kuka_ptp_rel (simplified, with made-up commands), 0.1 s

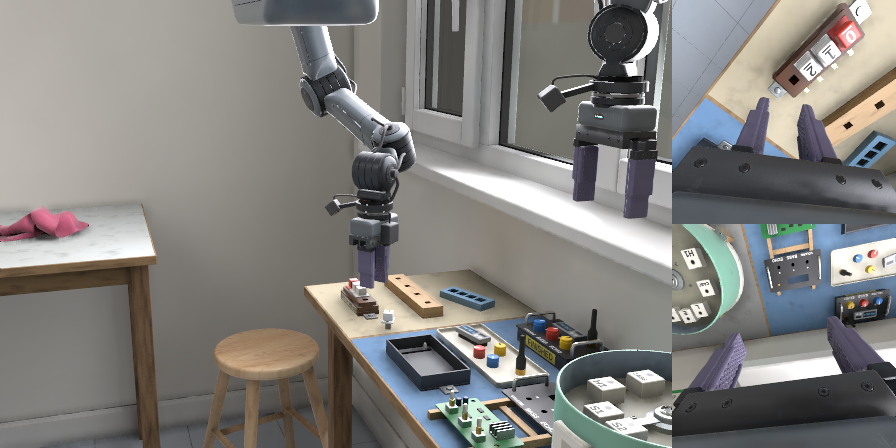R joints 89 89 -109 128 -74 -12 127, 293 -418 325, 0 0 -100, 0 100 0, 94. L joints 22 29 -86 103 -59 -63 87, 157 75 77, 0 -1 -100, 83 56 0, 35. Torso joints 621. Base. Camera -331 -1217 534, 29 92 -25, 95 -30 0

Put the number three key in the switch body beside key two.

R: PTP_REL {A1 -0.04, A2 -0.05, A3 -0.03, A4 0.10, A5 0.05, A6 -0.02, A7 0.14}
L: PTP_REL {A1 -1.90, A2 -2.89, A3 2.45, A4 -2.28, A5 -0.48, A6 -1.83, A7 4.83}
